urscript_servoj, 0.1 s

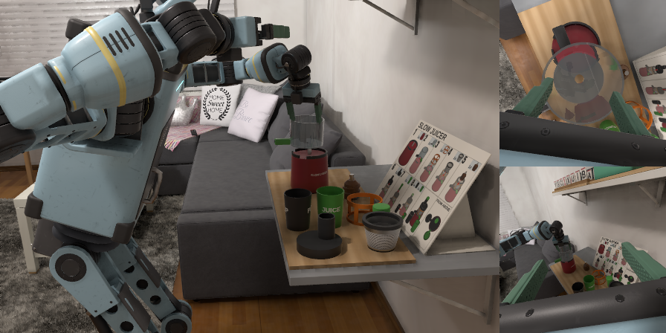R joints 100 112 -49 136 -11 34 -55, 330 -274 1316, 54 84 -7, 84 -54 8, 110. L joints 103 54 -73 107 -110 106 104, 512 340 1020, 17 26 -95, 83 -56 0, 84. Torso joints 451. Base. Camera 286 -1223 1356, 2 95 -30, 100 -4 -4
servoj([1.7504, 1.9474, -0.8590, 2.3788, -0.1883, 0.5939, -0.9560]) # right
rq_move(0) # right
servoj([1.7915, 0.9461, -1.2827, 1.8642, -1.9143, 1.8436, 1.8100]) # left
rq_move(59) # left
set_torso([0.451])
set_base([0.000, 0.000, 0.0000])

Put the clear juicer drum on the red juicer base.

servoj([1.7506, 1.9477, -0.8629, 2.3792, -0.1881, 0.5934, -0.9586]) # right
servoj([1.8389, 0.9405, -1.3425, 1.7972, -1.8910, 1.8530, 1.9274]) # left
rq_move(41) # left
